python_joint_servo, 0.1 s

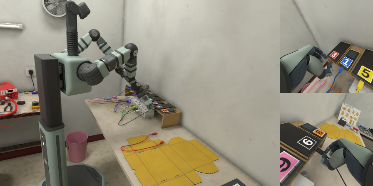R joints 121 0 17 110 59 0 115, 484 -311 104, 44 -12 -89, -26 -97 0, 0, tips 14 32 90, 16 48 92, 5 36 62, -8 34 56. L joints 134 -2 27 105 43 11 70, 593 135 202, 41 -29 -87, -58 -82 0, 11, tips 14 -23 90, 15 -56 92, 5 -36 62, -8 -34 55. Torso joints 753. Base. Camera -411 -1117 647, 65 68 -33, 74 -67 8
right.servo_j([2.106, 0.009, 0.292, 1.927, 1.029, -0.001, 2.012])
right.gripper.move(0.000)
right.move_thumb(0.014, 0.032, 0.090)
right.move_index(0.016, 0.048, 0.092)
right.move_middle(0.005, 0.036, 0.062)
right.move_ring(-0.008, 0.034, 0.056)
left.servo_j([2.341, -0.032, 0.468, 1.827, 0.751, 0.185, 1.230])
left.gripper.move(0.011)
left.move_thumb(0.014, -0.023, 0.090)
left.move_index(0.015, -0.056, 0.092)
left.move_middle(0.005, -0.036, 0.062)
left.move_ring(-0.008, -0.034, 0.055)
torso.move(0.753)
base.move(0.000, 0.000, 0.000)

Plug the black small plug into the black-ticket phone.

right.servo_j([2.102, 0.008, 0.290, 1.906, 1.030, -0.013, 2.006])
right.gripper.move(0.001)
right.move_thumb(0.014, 0.031, 0.090)
right.move_middle(0.005, 0.036, 0.063)
left.servo_j([2.339, -0.032, 0.467, 1.824, 0.750, 0.183, 1.228])
left.move_middle(0.005, -0.037, 0.063)
